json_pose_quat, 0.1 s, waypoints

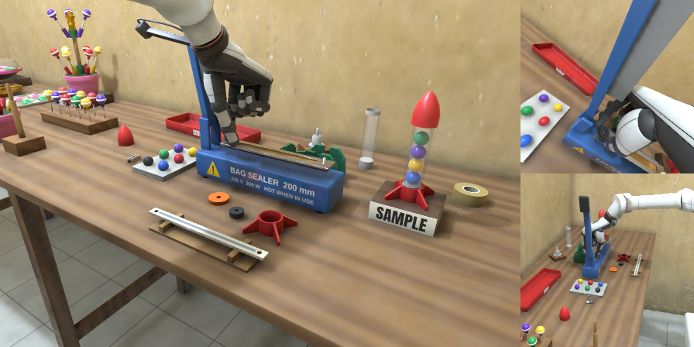R 654 -196 102, 0 0 -100, 100 -5 0, 1, tips 3 48 176, 41 78 178, 9 63 99, -14 59 88, -31 58 79. Base. Camera 59 -600 344, 79 45 -42, 49 -87 0
{"arm": {"position": [0.654, -0.196, 0.102], "rotation": [0.002, 0.725, 0.688, 0.000], "gripper": 0.001, "thumb": [0.003, 0.048, 0.176], "index": [0.041, 0.078, 0.178], "middle": [0.009, 0.063, 0.099], "ring": [-0.014, 0.059, 0.088], "little": [-0.031, 0.058, 0.079]}, "base": [0.000, 0.000, 0.000]}

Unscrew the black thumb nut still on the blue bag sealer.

{"arm": {"rotation": [-0.003, 0.723, 0.691, 0.003], "gripper": 0.016, "thumb": [0.018, 0.037, 0.176], "index": [0.027, 0.089, 0.178], "middle": [0.009, 0.063, 0.098], "ring": [-0.014, 0.059, 0.089], "little": [-0.030, 0.058, 0.078]}}
